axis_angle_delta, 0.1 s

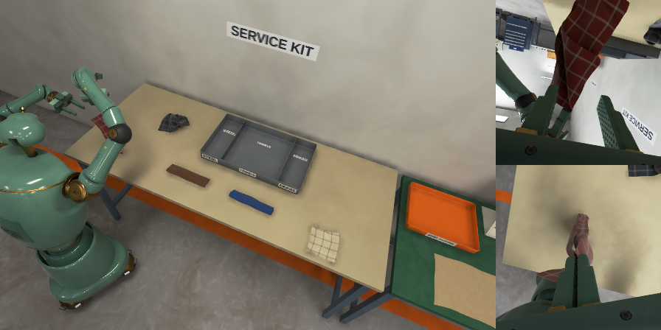R 501 -104 324, 23 10 -97, 40 -92 0, 2. L 505 90 232, -1 -97 -24, 100 -1 0, 47. Base. Camera -287 -1095 1287, 60 17 -78, 35 -93 7

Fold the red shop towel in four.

right position: 0.2 -0.2 0.0; rotation: -0.06 -0.03 -1.00 7.5; gripper: 0.1
left position: 0.2 -0.7 0.6; rotation: -0.99 -0.07 0.09 0.7
base: 0.0 0.0 0.0
